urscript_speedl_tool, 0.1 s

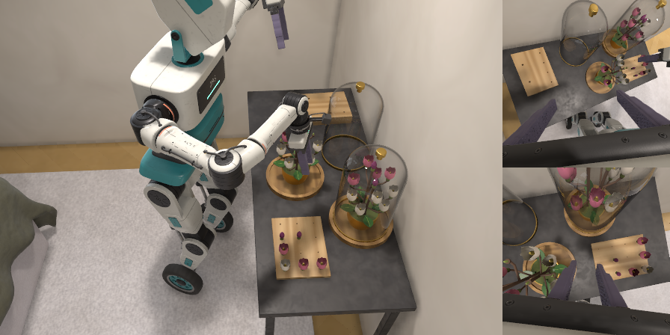R 169 1088 957, 21 98 -6, -29 0 -96, 42. L 103 891 1386, 21 90 -37, -16 -34 -93, 128. Base. Camera 1336, -1 75 66, 100 1 0

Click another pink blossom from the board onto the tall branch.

speedl(in_tool([-0.048, 0.229, 0.128, -0.06, 0.00, 0.22]), a=5) # right
rq_move(172) # right
speedl(in_tool([0.000, 0.000, 0.000, 0.00, 0.00, 0.00]), a=5) # left
rq_move(0) # left
set_base([0.000, 0.000, 0.00])
